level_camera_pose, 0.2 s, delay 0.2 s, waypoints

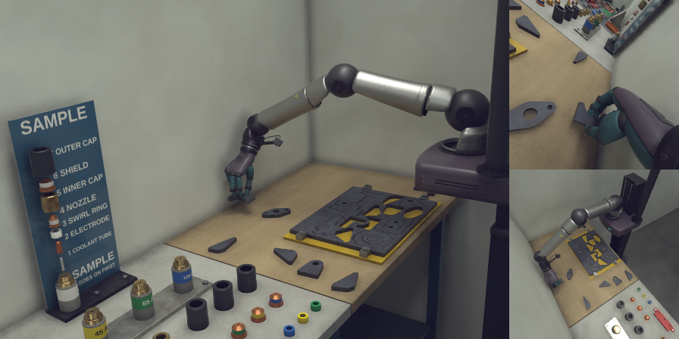R -77 663 1673, -1 100 -2, -63 -2 -77, 16, tips 15 29 124, 24 59 125, 8 61 126, -10 41 56, -22 42 51. Base. Camera 723, -2 33 94, 100 6 0
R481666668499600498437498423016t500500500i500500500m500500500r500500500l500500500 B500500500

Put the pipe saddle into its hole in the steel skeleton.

R481663668499600498433498426001t502524491i498486495m497487494r499502499 B500501500
